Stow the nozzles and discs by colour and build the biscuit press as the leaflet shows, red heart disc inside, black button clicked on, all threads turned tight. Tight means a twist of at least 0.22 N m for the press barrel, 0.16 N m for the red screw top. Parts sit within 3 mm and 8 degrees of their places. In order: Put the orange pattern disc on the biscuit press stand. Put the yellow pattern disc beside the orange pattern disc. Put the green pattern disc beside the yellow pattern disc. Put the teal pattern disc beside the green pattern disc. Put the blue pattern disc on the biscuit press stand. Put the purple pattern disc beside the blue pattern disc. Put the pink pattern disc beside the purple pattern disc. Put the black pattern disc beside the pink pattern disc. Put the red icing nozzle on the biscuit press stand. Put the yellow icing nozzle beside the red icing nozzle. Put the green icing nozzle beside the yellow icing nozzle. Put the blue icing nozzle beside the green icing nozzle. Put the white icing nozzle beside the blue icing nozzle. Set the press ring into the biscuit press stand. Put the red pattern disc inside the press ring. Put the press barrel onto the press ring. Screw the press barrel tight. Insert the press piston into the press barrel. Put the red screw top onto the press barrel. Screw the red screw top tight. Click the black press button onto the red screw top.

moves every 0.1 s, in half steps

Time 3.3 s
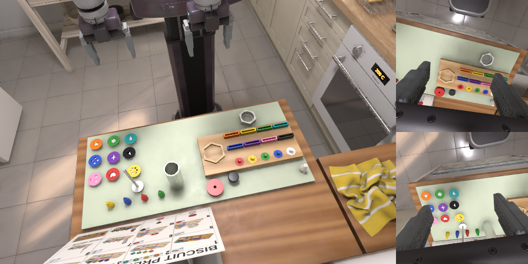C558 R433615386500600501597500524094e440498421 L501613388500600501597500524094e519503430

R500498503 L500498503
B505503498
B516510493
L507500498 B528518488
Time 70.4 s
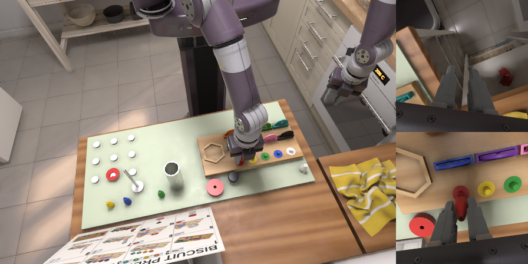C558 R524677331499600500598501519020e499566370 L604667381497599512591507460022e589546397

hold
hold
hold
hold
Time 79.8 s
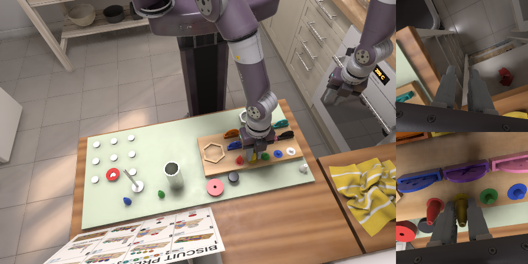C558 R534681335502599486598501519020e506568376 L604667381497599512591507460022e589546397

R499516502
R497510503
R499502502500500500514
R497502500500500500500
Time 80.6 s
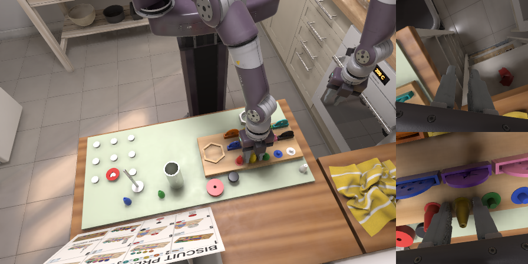C558 R534683335502599486598501519034e507570375 L604667381497599512591507460022e589546397

R499460502501508498500
R499440502501510498500
R496428502503514500500
R491424498503514500500
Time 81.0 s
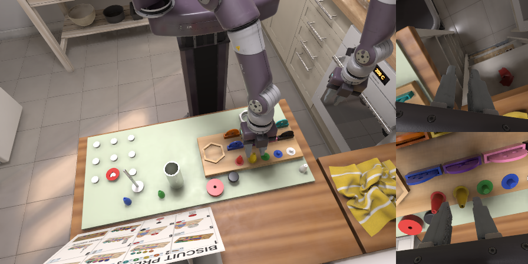C558 R534674335502599486599500513034e505560377 L604667381497599512591507460022e589546397

R482426493503514500504
R466432479504516501500
R448444463506518500500
R423470445506520500500
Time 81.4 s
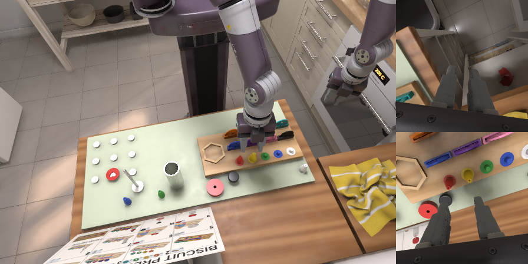C558 R527658330501599489600499499038e499549376 L604667381497599512591507460022e589546397

R404492428506524500500
R395506423503526500500
R393512422503524500500
R393514422503524500500
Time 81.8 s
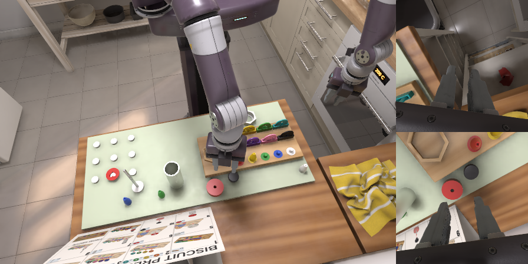C558 R506658314500600493598499481038e486554366 L604667381497599512591507460022e589546397

R393514422503526500500
R393516422503526500500
R392516429503524500500
R387522456503524500500
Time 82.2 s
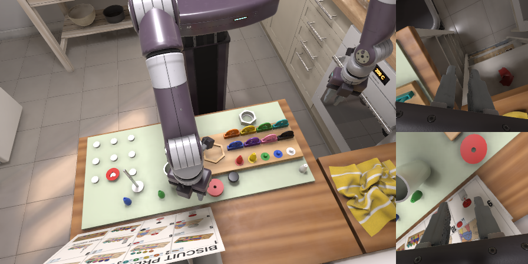C558 R484662298500600496593499463038e473567358 L604667381497599512591507460022e589546397

R383528492503526500500
R395532536503524500500
R413534568503522500500
R445532561502516501500
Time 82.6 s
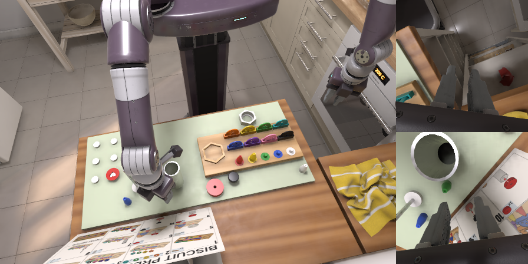C558 R461669303500600499585499447038e460566357 L604667381497599512591507460022e589546397

R472530536502508501500
R490520515
R497506503
hold
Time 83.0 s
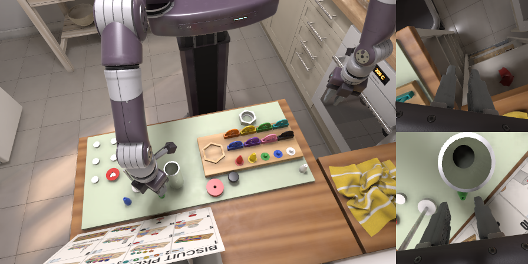C558 R458673307500600500583500444038e458567357 L604667381497599512591507460022e589546397

hold
hold
hold
R500514503
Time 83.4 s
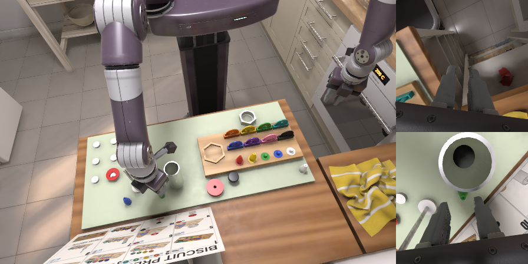C558 R458673307500600500583500444038e458567357 L604667381497599512591507460022e589546397

R503534503
R503552503
R500558503
R500548503
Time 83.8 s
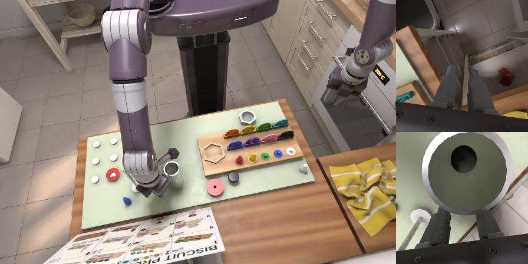C558 R458683307500600500583500444038e458576356 L604667381497599512591507460022e589546397

R500530503498502499478
R500514503
R499502502499500502500
hold
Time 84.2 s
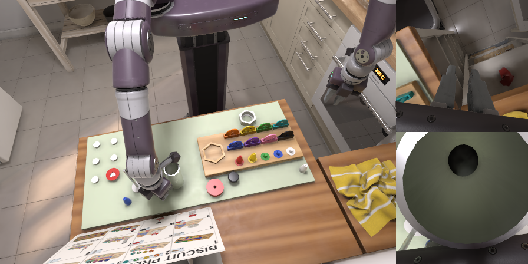C558 R458688307500600500582500443020e458580356 L604667381497599512591507460022e589546397

R500496503
R500480503498500499495
R503456500
R515424486
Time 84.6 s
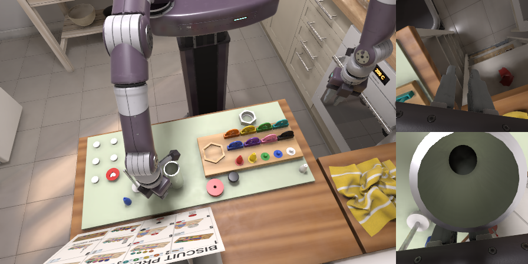C558 R458685307500600499583500444020e458576357 L604667381497599512591507460022e589546397

R534406469
R561422447
R586452437
R607476468
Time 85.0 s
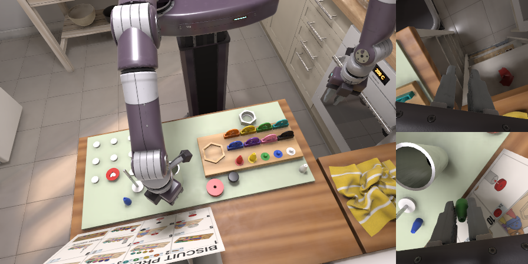C558 R471668297500600500583500444020e466574356 L604667381498599512591507460022e589546397

R617488508
R617494545
R610498571
R607500578501500498500
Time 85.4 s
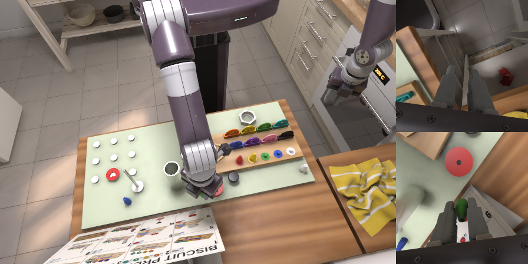C558 R493667301499600499582500443020e480569359 L604667381498599512591507460022e589546397

R605500577
R605502577
R605502577
R605502577
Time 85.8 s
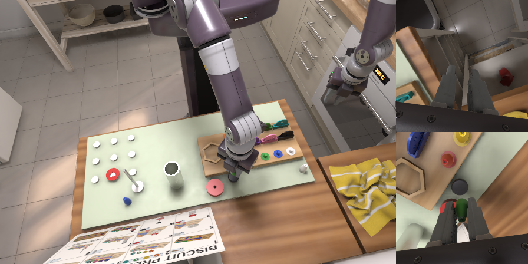C558 R516667318499600499582500443020e495564367 L604667381497599512591507460022e589546397

R605504577
R599510575
R590518567
R560530544
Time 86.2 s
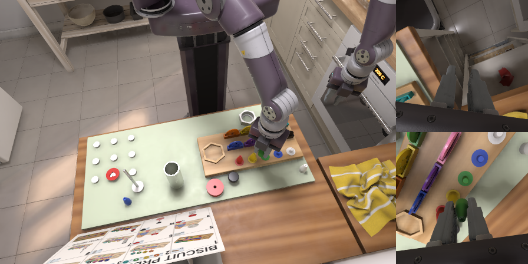C558 R541670335499600499582501443020e508566376 L604667381497599512591507460022e589546397

R526538519
R505526507
hold
hold
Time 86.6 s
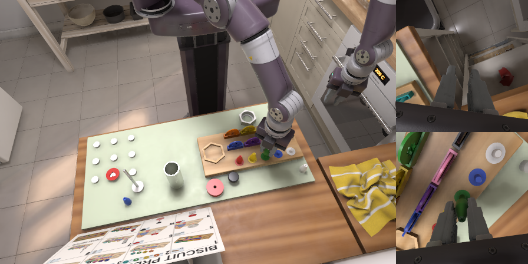C558 R545675337500600500583500443020e510572377 L604667381497599512591507460022e589546397

hold
R499506502
R498514499
R497520500
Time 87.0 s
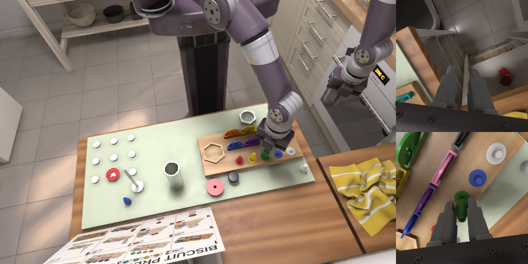C558 R545676337499600500583500444020e510573376 L604667381497599512591507460022e589546397

R497522500500500500500e505520494 Le500502500
R499518502
R497516503
R497510503
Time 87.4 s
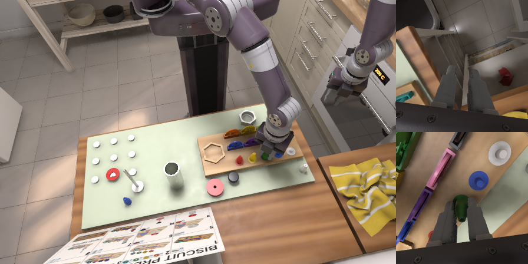C558 R545681337499600500582501443020e511577376 L604667381497599512591507460022e589546397

R496502502500500500514
R496500502
hold
R499498502
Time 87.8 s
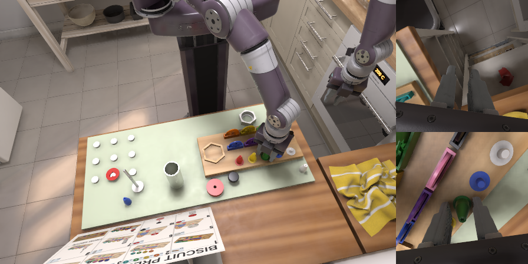C558 R545682337499600500582501443034e511578376 L604667381497599512591507460022e589546397

R499494502
R497478503
R496456502500502500500
R490438497500504500500
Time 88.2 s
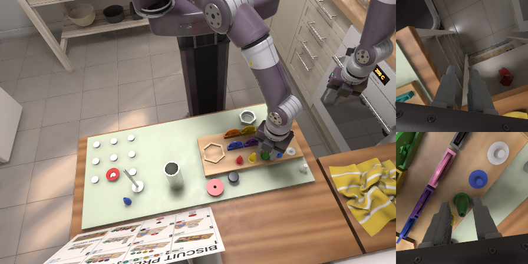C558 R545678337499600500582501443034e511573376 L604667381497599512591507460022e589546397

R481428489500504500504
R464428477500504500500
R443436465500506500500
R416454447500506500500
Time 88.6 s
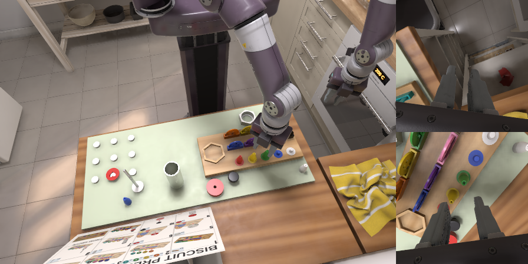C558 R540665333500600499580500441038e505560374 L604667381497599512591507460022e589546397

R395470431502508501500
R385482425502508501500
R382488425500508500500
R381490430500508500500
